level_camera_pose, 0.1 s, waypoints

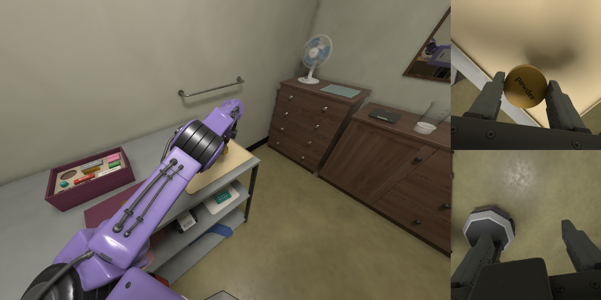R 605 293 127, 0 100 0, 92 0 -40, 94. L -14 470 579, -20 98 6, 24 -1 97, 56. Base. Camera 596, 0 65 76, 100 0 0
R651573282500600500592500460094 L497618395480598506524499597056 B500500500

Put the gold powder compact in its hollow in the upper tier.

L469613390480598505525500597051
